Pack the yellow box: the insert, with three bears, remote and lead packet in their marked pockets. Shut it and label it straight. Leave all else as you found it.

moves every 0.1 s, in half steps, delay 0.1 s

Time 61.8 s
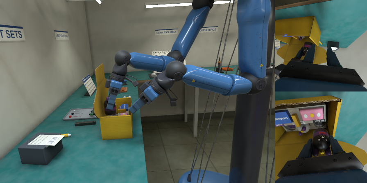C516 R459575459466594495514500401055e545530506 L488569431430567523469500405040e606547431

R498510500
R494528501
R492548501
R496568500500500500500
R500572500
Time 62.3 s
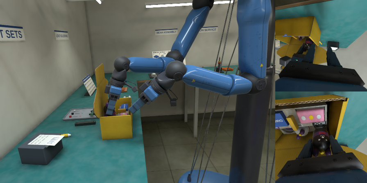C516 R458584459466594495514500401055e545529506 L488569431430567523469500405040e606547431

R500562500
R500548500
R502534500
R502528500
R502526500
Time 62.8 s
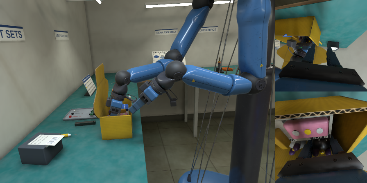C516 R458598459466594495514500401055e543528505 L488569431430567523469500405040e606547431

R500518500
R500506500
hold
hold
R502502502500500498510
R502502502500500498506
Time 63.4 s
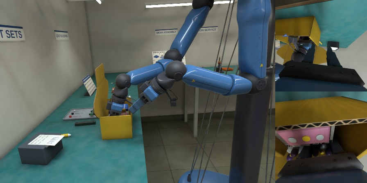C516 R458601459466594495514500401055e543527505 L488569431430567523469500405040e606547431

hold
R500502500
hold
hold
hold
